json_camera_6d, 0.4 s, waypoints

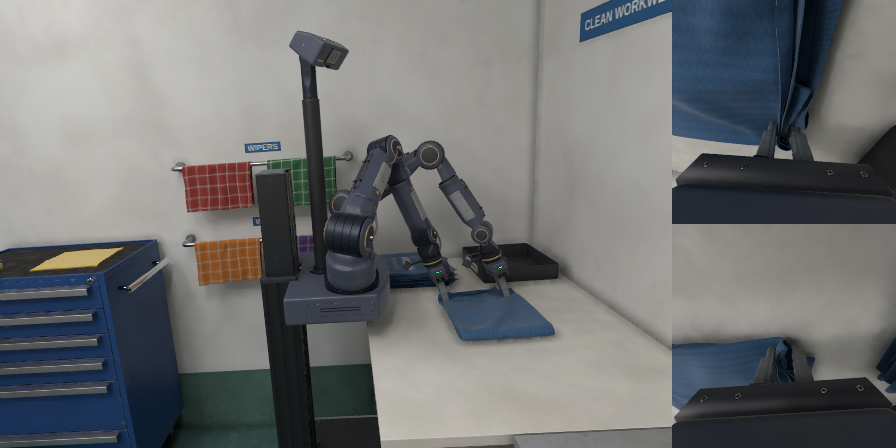R 369 248 1518, 34 93 12, 2 -13 99, 21. L 575 232 1521, 38 92 11, 2 -13 99, 19. Base. Camera 1420, -7 -97 -22
{"right": {"position": [0.369, 0.248, 1.518], "rotation": [-0.941, 0.332, 0.066, 0.022, -0.134, 0.991], "gripper": 0.021}, "left": {"position": [0.575, 0.232, 1.521], "rotation": [-0.925, 0.373, 0.070, 0.023, -0.129, 0.991], "gripper": 0.019}, "base": [0.000, 0.000, 0.000]}

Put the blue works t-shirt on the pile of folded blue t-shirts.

{"right": {"position": [0.369, 0.252, 1.511], "rotation": [-0.941, 0.333, 0.064, 0.022, -0.130, 0.991], "gripper": 0.007}, "left": {"position": [0.574, 0.237, 1.517], "rotation": [-0.927, 0.369, 0.071, 0.022, -0.135, 0.991], "gripper": 0.008}, "base": [0.000, 0.000, 0.000]}
